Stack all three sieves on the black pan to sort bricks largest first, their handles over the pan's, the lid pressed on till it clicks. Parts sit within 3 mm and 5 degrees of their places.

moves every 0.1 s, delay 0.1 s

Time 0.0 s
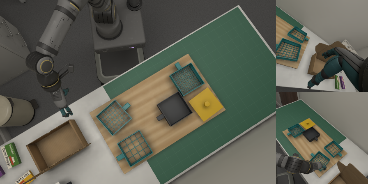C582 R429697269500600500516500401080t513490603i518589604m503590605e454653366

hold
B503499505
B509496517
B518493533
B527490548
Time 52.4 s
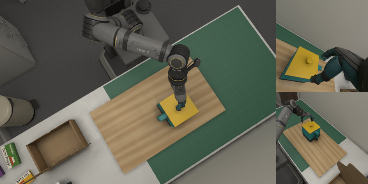C582 R538699275501600498516498401066t512500604i517578605m503579605e460666332

hold
hold
hold
hold
hold
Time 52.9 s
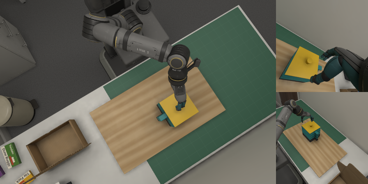C582 R538699275501600498516498401066t512500604i517578605m503579605e460666332

done
